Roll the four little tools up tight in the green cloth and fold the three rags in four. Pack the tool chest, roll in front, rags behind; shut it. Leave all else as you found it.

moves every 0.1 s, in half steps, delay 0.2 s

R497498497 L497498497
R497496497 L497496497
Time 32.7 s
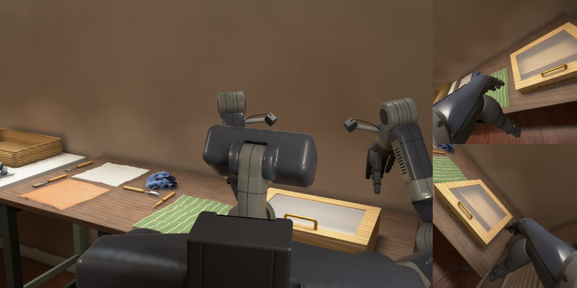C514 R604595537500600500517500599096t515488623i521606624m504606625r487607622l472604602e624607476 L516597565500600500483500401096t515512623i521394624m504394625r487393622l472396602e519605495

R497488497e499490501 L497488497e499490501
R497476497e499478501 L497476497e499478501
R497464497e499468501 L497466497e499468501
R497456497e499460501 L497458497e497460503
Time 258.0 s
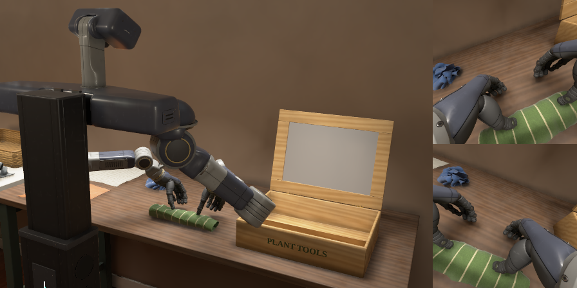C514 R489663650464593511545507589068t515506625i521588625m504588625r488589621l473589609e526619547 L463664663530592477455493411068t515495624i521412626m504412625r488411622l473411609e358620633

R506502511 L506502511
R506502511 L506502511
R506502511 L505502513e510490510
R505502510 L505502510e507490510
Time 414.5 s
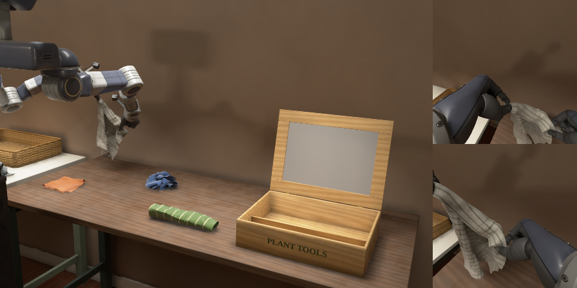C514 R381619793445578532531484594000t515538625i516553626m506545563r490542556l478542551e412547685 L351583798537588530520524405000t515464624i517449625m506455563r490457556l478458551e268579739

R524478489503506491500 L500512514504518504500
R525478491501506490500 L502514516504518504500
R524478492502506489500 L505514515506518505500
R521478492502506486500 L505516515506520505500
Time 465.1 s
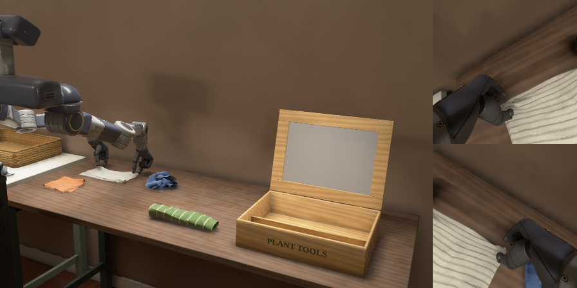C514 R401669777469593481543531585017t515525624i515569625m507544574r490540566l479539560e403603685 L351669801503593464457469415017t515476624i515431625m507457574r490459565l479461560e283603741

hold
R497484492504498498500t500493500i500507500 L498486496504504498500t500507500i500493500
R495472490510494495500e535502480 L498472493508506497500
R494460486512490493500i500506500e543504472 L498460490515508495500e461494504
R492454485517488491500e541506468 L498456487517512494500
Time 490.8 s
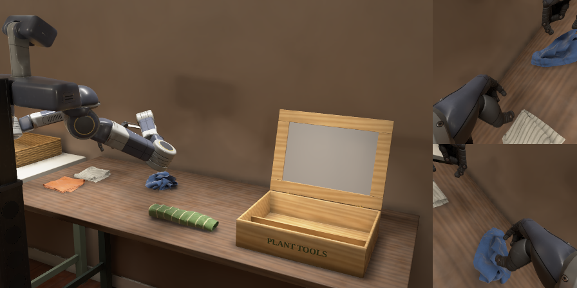C514 R427640741501600508511492599024t515520624i515574625m506543574r490540566l479539560e451610639 L370640773507600505422508439024t514481624i515426625m507456574r490460566l478461559e275609726

B501452500
B501462501
B501475500
L493500502 B501489500
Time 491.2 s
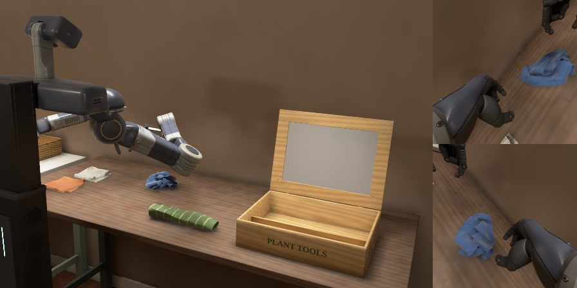C514 R449640731500600508511492599024t515520624i515574625m506543574r490540566l479539560e473610629 L392640762507600505422508438024t514481624i515426625m507456574r490460566l478461559e296609715

hold
hold
hold
hold
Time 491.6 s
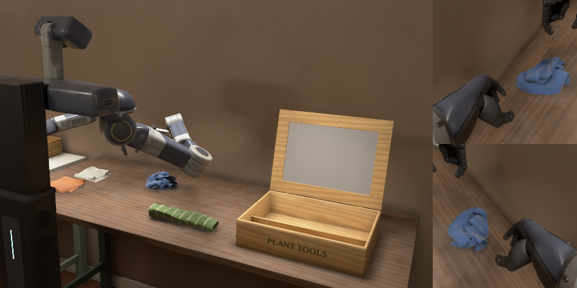C514 R455640728500600508511492599024t515520624i515574625m506543574r490540566l479539560e479610627 L398640759507600505422508438024t514481624i515426625m507456574r490460566l478461559e302609712

L505498494501500501500
hold
hold
R496498499
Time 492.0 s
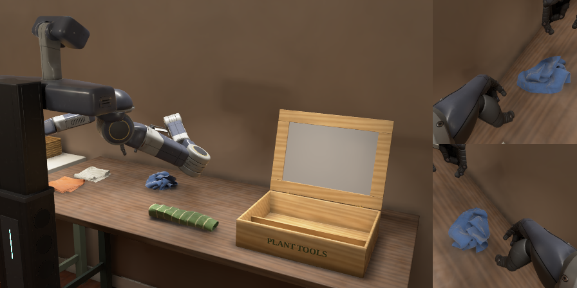C514 R454640728501600508511492599024t515520624i515574625m506543574r490540566l479539560e479610626 L397640760507600505422509438024t514481624i515426625m507456574r490460566l478461559e302609712

hold
Rt500503500i500498500 Lt500498500i500501500
R501500499501496501500t500505500i500495500 L501500499499498499500t501495499i501503500
R501500499501492501500t500505500 L506502500t500498500i500501500
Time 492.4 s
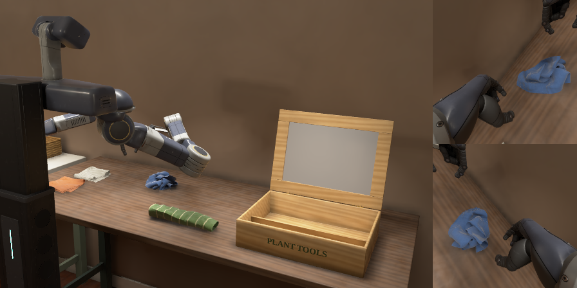C514 R454640728501600508511492599024t515520624i515574625m506543574r490540566l479539560e479610626 L397640759506600506422509438024t514481624i515426625m507456574r490460566l478461559e302609712

R500502500503486500500t500501500i500498500 L509506503497496497500t500496500i500502500
R497504500504482501500t500505499i500495499m500500499l500500499 L510508504496494496500t500501500i499500500
R499504499506480503500t500501500i500498500m500501500l500501500 L511508505496492496500t500501500
R500504500506478503500t500504499i500495499 L514508505494492495500
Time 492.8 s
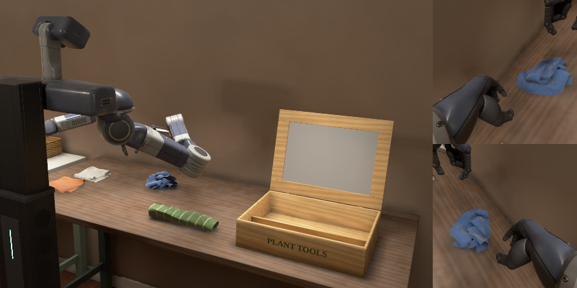C514 R454640729500600509505491599018t515524624i516570625m506543574r490540566l479539560e479610625 L399641760508600504423508437020t515477624i515428625m507456574r490460566l478461559e303609712

R500504500506476503500t500499500i499500500 L516510504494492495500
R499504499504476504500t500503499i500497499 L514510505494492495500
R499504499504476504500t500499501i500501501 L514510505494492495500
R497506500506476503500t500502500i500498500 L514510505494492495500
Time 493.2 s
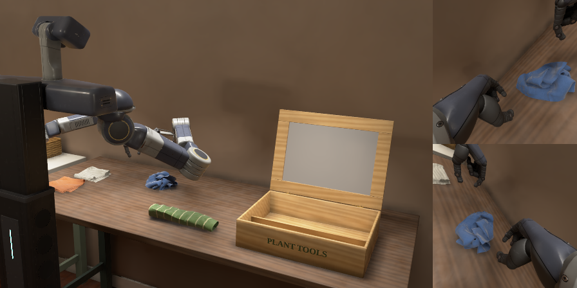C514 R454642729496599513489487598013t515527624i516567625m506544574r490540566l479540560e479612623 L402643761511599500427508432021t515478624i515428625m507456574r490460566l478461559e306611713

R497506500506476503500t500498501i500501501 L513508507494492495500
R497504500506476503500 L513508507494492495500
R499504501506476503500e499498507 L514510505496492496500
R499504501504476501500 L513510504496492496500
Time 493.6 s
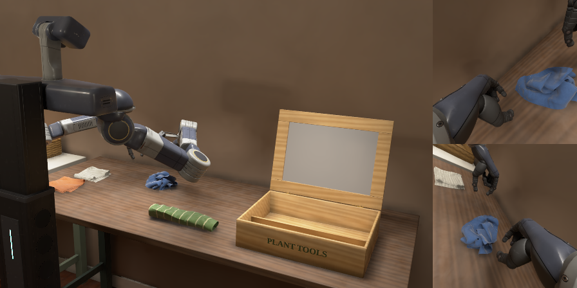C514 R454643730492599515474483595013t515528624i516567625m506544574r490540566l479540560e479613622 L405645762514599497431508428021t515478624i515428625m507456574r490460566l478461559e310612713

R499504499504476501500 L513510504494492495500
R497504500506476503500 L513510507494490495500
R497506500504476504500 L514508505494492495500
R497506500504476504500 L514508505494492495500
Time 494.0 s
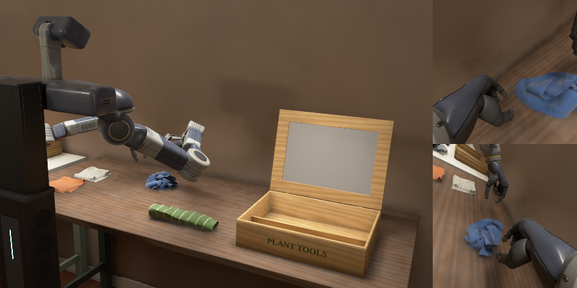C514 R453644730487598517455479587015t515526625i516568626m506544574r490540566l479540560e478613624 L409648764519598493437506423021t515478624i515428625m507456574r490460566l478461559e313613713

R497504500506476503500 L513510507494492495500
R499504501504478501500 L514510505494492495500
R499504501504478501500 L513510504494492495500
R497504500506476503500 L513510504496492496500
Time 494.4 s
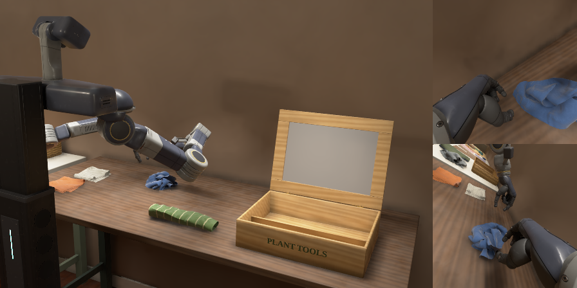C514 R453645731482597518443475578015t515526625i516568626m506544574r490540566l479540560e476614627 L412650765522597490441505419021t515478624i515428625m507456574r490460566l478461559e316614713

R497504500506476503500 L513508507496492496500
R499504501506476503500 L513508507494492495500
R499504501504476501500 L514510505494492495500
R497506500504476501500 L513510504494492495500
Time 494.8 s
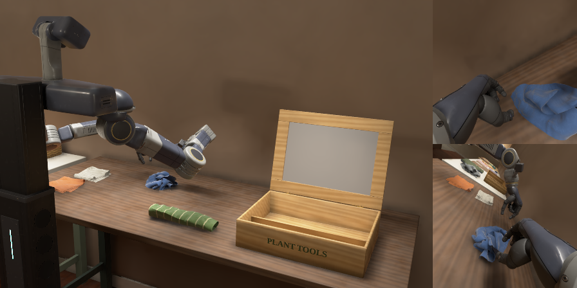C514 R453647731476596518429471564015t515526625i516568626m506544574r490540566l479540560e474613632 L416653767527595487447503415021t515478624i515428625m507456574r490460566l478461559e319614713

R497504500504478501500 L513508504494492495500
R499504499503482503500 L510508504496492496500
R499502499503486503500 L507506501497494497500
R499500499501490501500 L504504501
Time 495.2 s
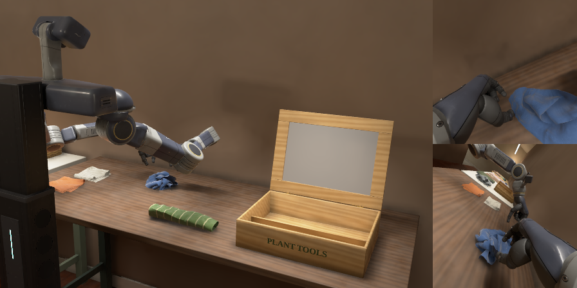C514 R452648732472595516419467550015t515526625i516568626m506544574r490540566l479540560e472610639 L419655769532594484452501412021t515478624i515428625m507456574r490460566l478461559e323615712

R497498500503494500500 L503500500
hold
R498500496500500500500
hold
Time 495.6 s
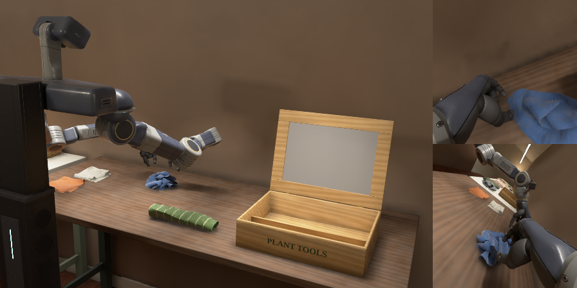C514 R452648732469594516416465542015t515526625i516568626m506544574r490540566l479540560e470608643 L421656769533593483455500411021t515478624i515428625m507456574r490460566l478461559e324615712

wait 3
R500498497
hold
hold
R496502499 L500504497t500499500i500501500
R494506500501500501500 L500508497500504500500t501497500i501503500
R492512503502500504500 L503514497501506501500t500499500i500501500e507494504
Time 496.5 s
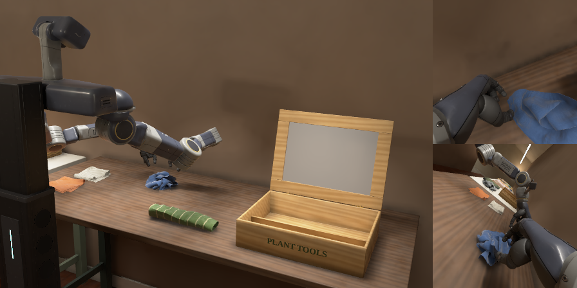C514 R452649732469594516416465542015t515526625i516568626m506544574r490540566l479540560e470608643 L421656769533593483455500411021t515478624i515428625m507456574r490460566l478461559e324615712

R490516505502500504500 L506516497503508503500t501496500i501504500
R489518503503500506500 L506518497504510504500t500501500i500499500
R489518503503500506500 L504522496504510504500
R487518505503500506500 L505522494504510504500
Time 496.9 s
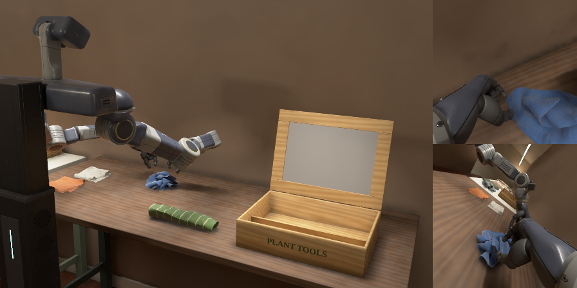C514 R451651733467593516417463542015t515526625i516568626m506544574r490540566l479540560e468609644 L421659769531593483451501413018t515476624i515430625m507456574r490460566l478461559e325615713

R489518503503500506500 L505522494503510503500
R489518503 L504522496503508503500
R489520503501500501500 L503522497
R489520503 L503522497
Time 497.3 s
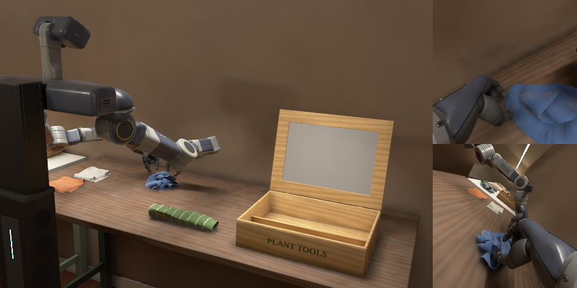C514 R449655735463591519419459541015t515526625i516568626m506544574r490540566l479540560e466610647 L423664768527595483444501417019t515477624i515429625m507456574r490460566l478461559e327615712

R489518500 L503522494
R492516500 L503520494
R492514500 L501516496
R492508500 L500512497
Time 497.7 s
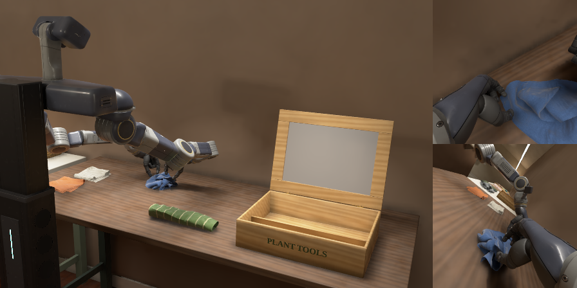C514 R447660736462591519419458541015t515526625i516568626m506544574r490540566l479540560e463611649 L423670768526595484443501418020t515477624i515429625m507456574r490460566l478461559e329617711

R494506497 L500508497
hold
L500502497t500499500
R499498499 Lt500495499i500504499m500501499r500500499l501500499
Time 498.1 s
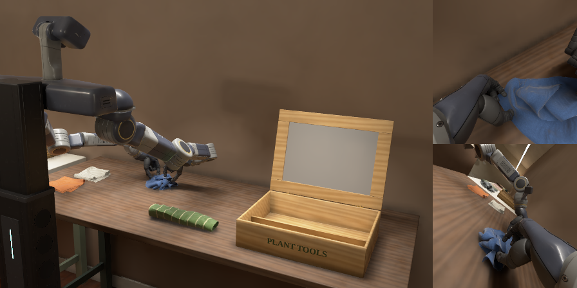C514 R445663737462591519419458541015t515526625i516568626m506544574r490540566l479540560e461611650 L424672768526595484443502418020t515477624i515429625m507456574r490460566l478461559e330618710

Lt501492499i501508499m500500497r500500497l501500497
hold
Lt500495499m500500497r500500497l501500497
R498498496t500503500i499497500 Lm500500497r500500497l501500498
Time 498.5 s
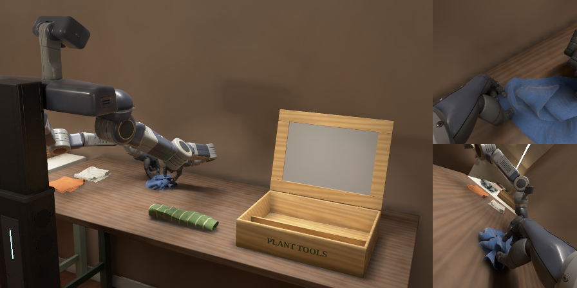C514 R445663737462591519419458541015t515526625i516568626m506544574r490540566l479540560e461611651 L424673768526595484443501418014t516474623i516433624m507456573r490460565l479461558e330618710

Rt500506500i500494500 Lt499493499i500506499m500500497l500500498
Ri500493500 Lt500488497i501511497m500500497r500500497l500500498
Rt500505500i501493500 Lt500488497i501511497m500500497l500500498
Rt500505500i501493500 Lt501491497i501509497m500500497r500499497l500499498
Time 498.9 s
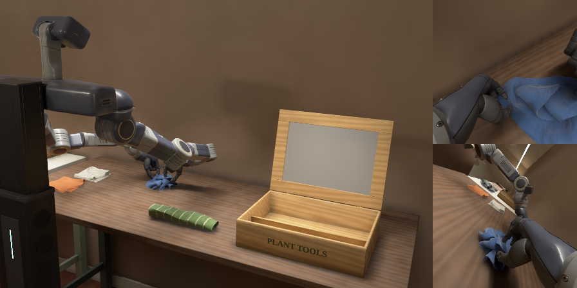C514 R445663737462591519419458541012t515529625i515565626m506544574r490540566l479540560e461611651 L424673768526595484443501418006t516468623i516438624m507456569r490460561l479461555e330618710

Rt500505500i501493500 Lt500494499m500500497
Rt500505500i501493500 Li501505499l500499498
Rt500505500i501493499 Lt501494499i501505499m500499498r500499499
Rt500505500i501493498 Lt501493498i501507498r500499499l500499499
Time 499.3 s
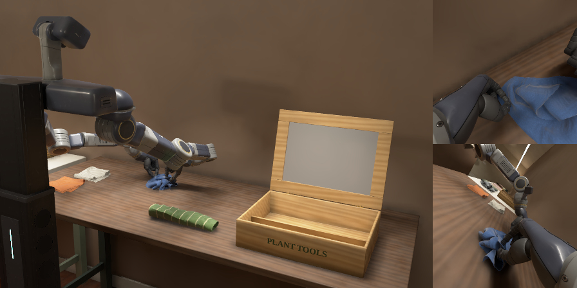C514 R445663737462591519419458541001t515535625i516557626m506544574r490540566l479540560e461611650 L424673768526595484443502418000t516458621i517447622m507456565r490460558l478460553e330618710

Rt499506499i500494498 Li501508498
Rt499508499 Lt501492497i501508497r500499499
Rt500508498
Rt501514495i502487495m500500497r500501498l500500498 Lt501491497i502509496r500499499
